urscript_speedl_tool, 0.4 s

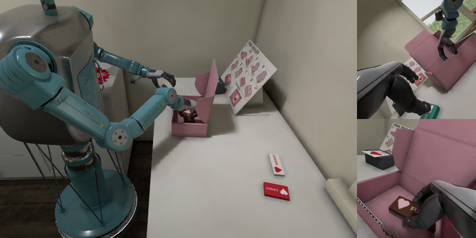R 61 642 865, 1 93 38, 99 -6 14, 42, tips 16 17 124, 21 71 125, 4 76 126. L -47 611 1066, 62 77 -18, -74 64 22, 66, tips 15 -6 124, 21 -87 125, 4 -88 125. Base. Camera 1446, 1 61 79, 100 -2 0

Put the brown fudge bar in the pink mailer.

speedl(in_tool([-0.028, 0.002, 0.067, 0.01, -0.01, -0.01]), a=5) # right
rq_move(184) # right
set_thumb([0.000, 0.000, 0.000]) # right
set_index([0.000, 0.000, 0.000]) # right
set_middle([0.000, 0.000, 0.000]) # right
speedl(in_tool([0.000, 0.000, 0.000, 0.00, 0.00, 0.00]), a=5) # left
rq_move(79) # left
set_thumb([0.000, 0.000, 0.000]) # left
set_index([0.000, 0.000, 0.000]) # left
set_middle([0.000, 0.000, 0.000]) # left
set_base([0.000, 0.000, 0.000])
